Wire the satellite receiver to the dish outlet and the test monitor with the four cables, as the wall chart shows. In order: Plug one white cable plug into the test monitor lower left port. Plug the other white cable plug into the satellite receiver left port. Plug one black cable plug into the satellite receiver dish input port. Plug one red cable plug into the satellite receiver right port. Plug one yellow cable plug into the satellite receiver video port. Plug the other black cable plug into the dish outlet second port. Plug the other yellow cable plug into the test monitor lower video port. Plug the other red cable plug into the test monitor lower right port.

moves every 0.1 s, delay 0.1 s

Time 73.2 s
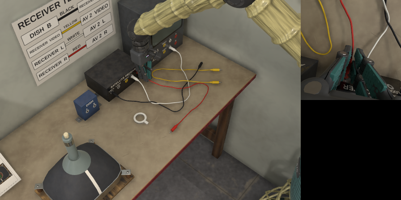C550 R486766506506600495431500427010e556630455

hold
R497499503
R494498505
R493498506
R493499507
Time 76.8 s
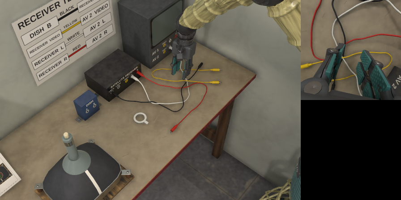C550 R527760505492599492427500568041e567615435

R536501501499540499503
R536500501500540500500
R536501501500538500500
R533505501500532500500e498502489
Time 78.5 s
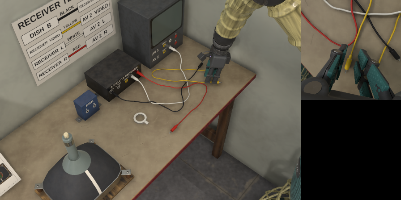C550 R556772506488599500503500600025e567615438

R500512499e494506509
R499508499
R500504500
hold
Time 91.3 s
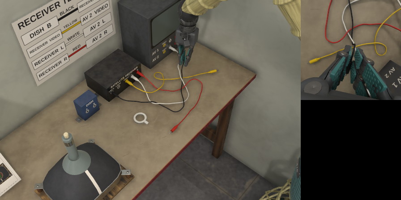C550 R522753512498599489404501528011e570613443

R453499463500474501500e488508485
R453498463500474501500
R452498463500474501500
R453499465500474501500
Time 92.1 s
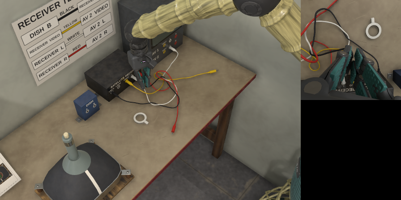C550 R477752479507599491416501446011e557624433

R462503471500479501500e484517493
R473508478499485501500
R484513488499492501500
R493515495500496501500
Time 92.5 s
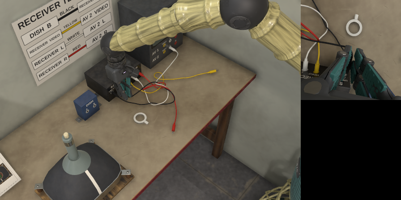C550 R464756469508599493431500428011e551631432

R498512498
R500507499500500500500
hold
hold
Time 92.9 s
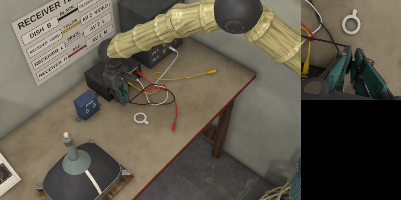C550 R464759469508599493432500426011e549633432

hold
R492503494
R483507489
R477510485
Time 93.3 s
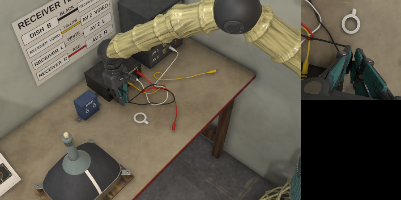C550 R461760467508599493432500427011e547636431

R474511483
R477509485
R482508488
R487505491
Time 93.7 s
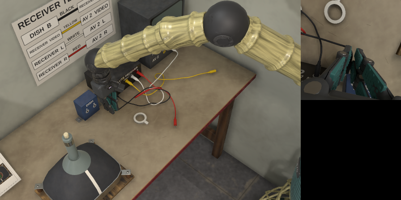C550 R451764461509599493432501427011e542644430

R491503494
R496501497
hold
hold
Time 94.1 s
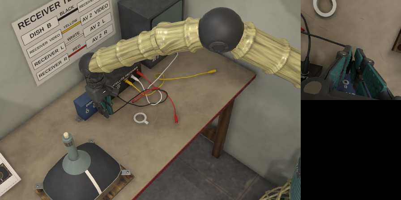C550 R448766459508599493432500427011e540646429

hold
hold
R495501500500500501500
R491501501
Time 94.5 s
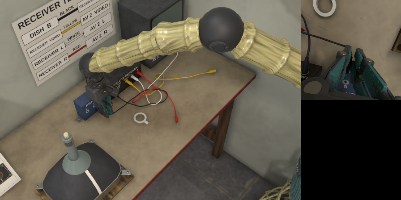C550 R447766459508599493432500427011e540646429

R491501502501500501500
R493500504
R494499505
R495500505
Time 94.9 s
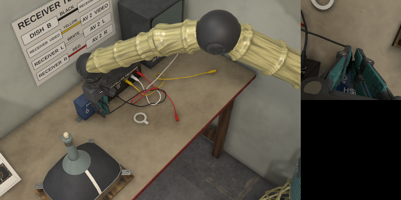C550 R444766461507600494432500426011e539648431

R497501503
hold
hold
hold
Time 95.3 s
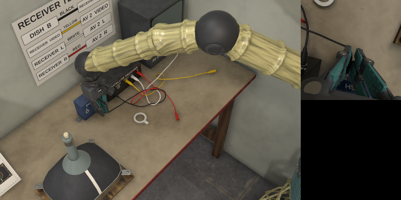C550 R443766461507600494432500426011e538649431

hold
R496500503
R494499504
R494499505
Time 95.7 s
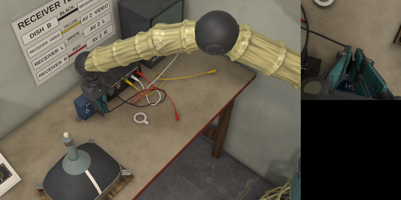C550 R443766462508600493432500427010e538650432

R493500506
hold
hold
hold
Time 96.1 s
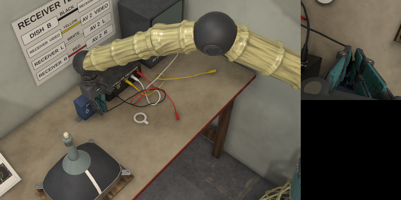C550 R442766463508599493432500427011e537651432

hold
R499500500
R502500498
R502500498
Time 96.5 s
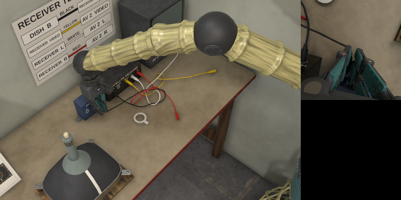C550 R442766463506600494432500426010e538650432

hold
hold
R500499500500500500500
hold
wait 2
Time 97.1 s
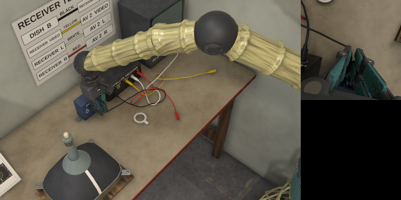C550 R442766463506600494432500426010e538650432

R500499499500500500511
hold
hold
R501500500
R502496499
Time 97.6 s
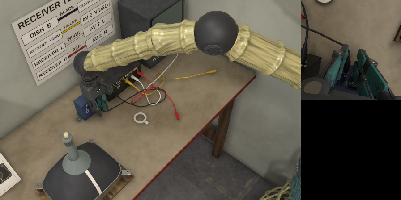C550 R442766462507600494432500426022e538650432

R504486496
R512476497500503500500
R526471504500511500503
R538473513500519500505
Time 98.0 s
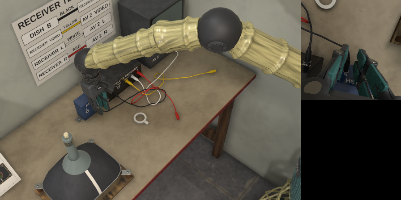C550 R446759462506600494429500429022e543641429

R548485523500527500500
R554496529501533500508e525468499
R555500533501534500500e523472499
R555500533501534500503e520477496
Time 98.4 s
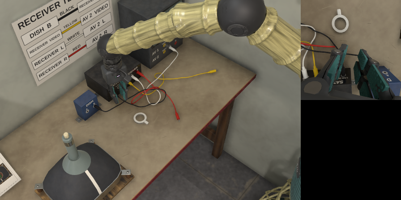C550 R467754472502600493406500465030e555626428

R556500533502535499500e518482494
R556501533502535499503
R555501533501534499500e519482507
R555500533501534499500e517484509
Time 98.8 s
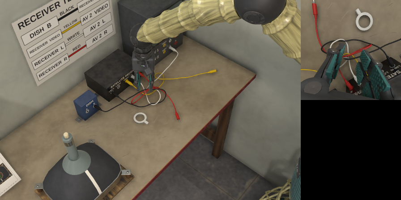C550 R495754488498600495403499524036e563618428

R556501533502534498503e512489501
R555501532502534498506e507494497
R555500533501534498500e504496497
R556501534501534498500e501499499
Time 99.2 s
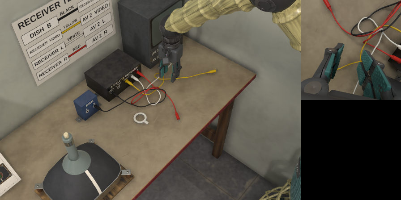C550 R520754502498600498428500570042e568614429

R555501533501534498500e499500502
R551505530501531498504e497503507
R544515526501524498500e494506516
R534523521501515498500e492509522
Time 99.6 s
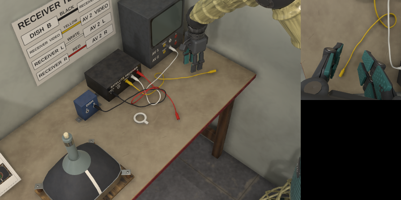C550 R543757515498600499466500594046e568614434

R521524514501507498500e492508521
R512520507e493507517
R506514503e495506512
R503509502500500500500e498504507
